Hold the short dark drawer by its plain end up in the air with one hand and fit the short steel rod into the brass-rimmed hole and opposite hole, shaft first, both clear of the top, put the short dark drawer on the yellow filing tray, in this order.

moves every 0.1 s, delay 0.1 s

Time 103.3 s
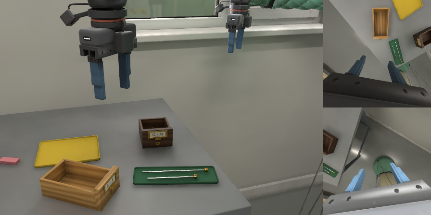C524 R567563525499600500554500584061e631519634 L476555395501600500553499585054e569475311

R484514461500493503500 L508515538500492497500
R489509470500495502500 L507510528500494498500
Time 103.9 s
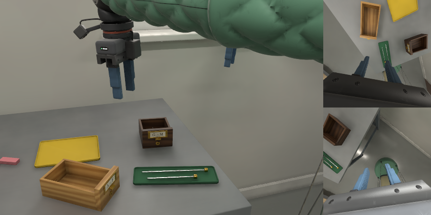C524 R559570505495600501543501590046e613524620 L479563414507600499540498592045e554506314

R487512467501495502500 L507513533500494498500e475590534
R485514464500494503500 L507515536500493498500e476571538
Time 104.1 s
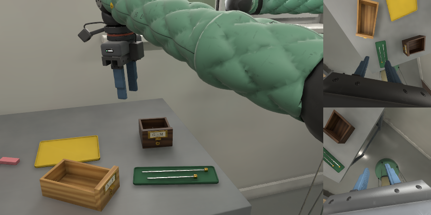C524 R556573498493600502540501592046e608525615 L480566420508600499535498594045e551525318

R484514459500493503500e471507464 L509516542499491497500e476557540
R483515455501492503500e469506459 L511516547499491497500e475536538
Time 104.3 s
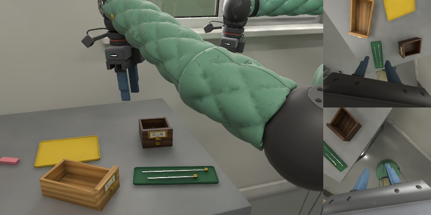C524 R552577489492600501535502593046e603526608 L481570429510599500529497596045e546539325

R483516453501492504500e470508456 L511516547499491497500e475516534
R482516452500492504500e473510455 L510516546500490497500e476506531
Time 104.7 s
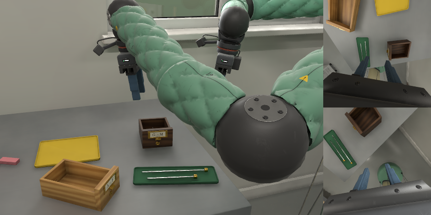C524 R543584469487599502524501597046e590529590 L485578450515599500515498599045e536548339

R482517453501492504500 L510517545500490497500e480514536
R482516453501492504500 L509518546500490497500e482516536
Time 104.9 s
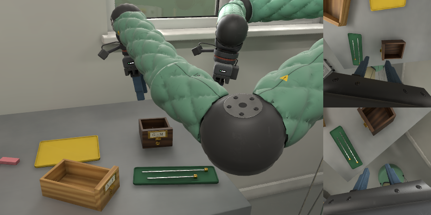C524 R539589458485599501518501598046e585530580 L487582460518598500507498600045e531550346

R482516453500492504500 L509517546500490497500
R482517453500492504500 L510518546500491497500
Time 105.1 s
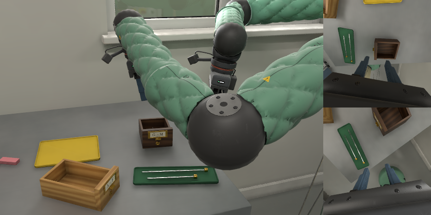C524 R534593447483599501512501599046e581531570 L488586470520598501499499600045e527552353

R482517455500492504500 L509520543500491497500
R484522458500492503500e490511454 L509524539500492498500
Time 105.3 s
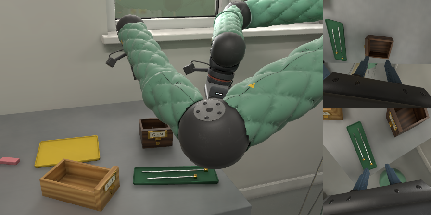C524 R530597437480598500505501600046e578534560 L490591480523597503492499600045e525558361

R487528465500494503500 L508529532500493498500
R490530475500496503500 L506530523500495499500
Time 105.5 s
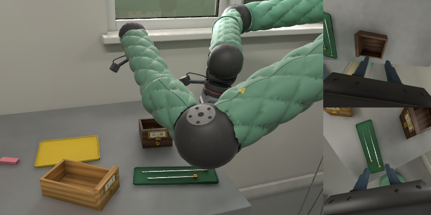C524 R526602428479598500500500600046e575535550 L491597488524597504487500599045e523563369

R495529486 L504527513500497500500
R498523494500499501500 L502520506500499500500
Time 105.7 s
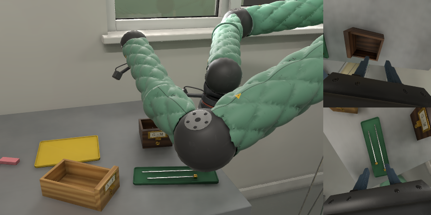C524 R524610423477597500497500600046e575539544 L492604492525597504483500599045e523568373

R501514499 L502513502
R502506501 L502506501
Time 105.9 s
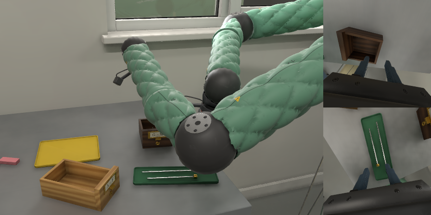C524 R524614422477597500497500600046e575542541 L492608493526597504483500599045e524570374

hold
R501499500
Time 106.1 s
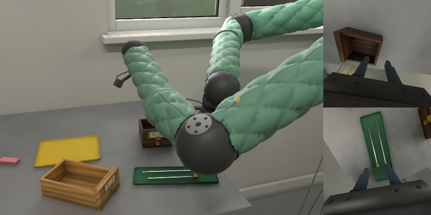C524 R524616422477597499497500600046e575543541 L492610493526597504483500599045e524571374

hold
hold
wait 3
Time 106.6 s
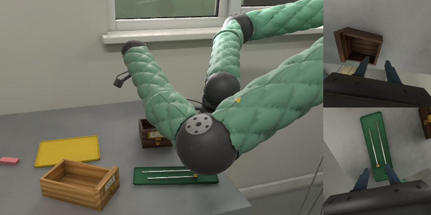C524 R524616422477597499497500600046e575543541 L492610493526597504483500599045e524570374

R503497501 L502497501
R503496501 L503496501
hold
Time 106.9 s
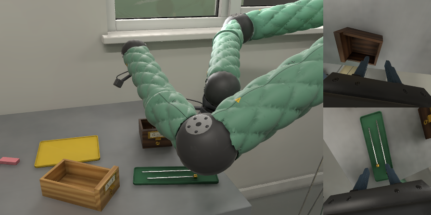C524 R524616422477597499497500600046e575543542 L492609493525597504483500599045e524570374

hold
hold
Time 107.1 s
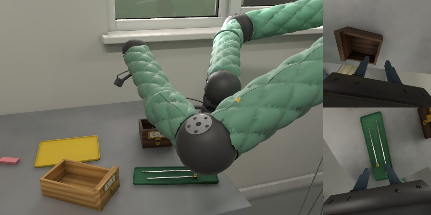C524 R524615422477597499497500600046e575543542 L493609493525597504483500599045e524570374

R503507500500499500471e500504495 L501507500500500500489
R505515500e501508495 L501515500
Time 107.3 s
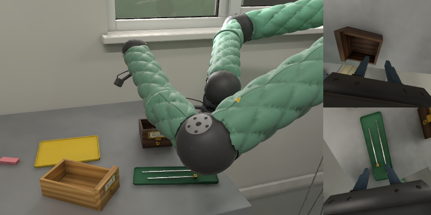C524 R524616422477597499497500600046e575543542 L493609493525597504483500599045e524570374

R505517500e502512495 L501517500
R504517500e503513496 L501515500
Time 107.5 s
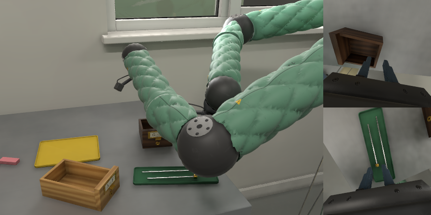C524 R525620422477597499496500600017e575544541 L493614493526597504483500599034e525572374

R503515500e502511494 L502514500
R502512500 L502512499
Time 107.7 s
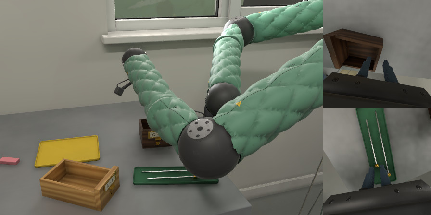C524 R526624422477597499496500600017e576546541 L492617493526597504483500599034e525573374

R501508500500500500500 L501507499
R501504500 L501503500
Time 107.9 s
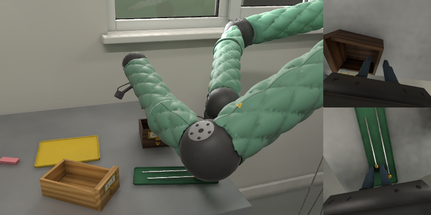C524 R526627422477597499496500600017e576548541 L493620493526597504483500599034e526574374

hold
R502499501
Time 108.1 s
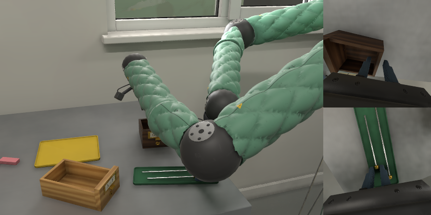C524 R526628422477597499496500600017e576548540 L493621493526597504483500599034e526574374

R502498501500500500483 L501498501500500500466
hold
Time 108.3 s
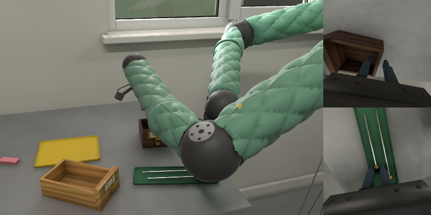C524 R526628422477597499496500600017e577549540 L493621493526597504483500599034e526574374

hold
R501499500
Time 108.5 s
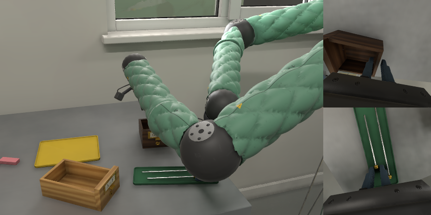C524 R526628422477597499496500600017e577549540 L492621493526597504483500599011e526574374

hold
hold
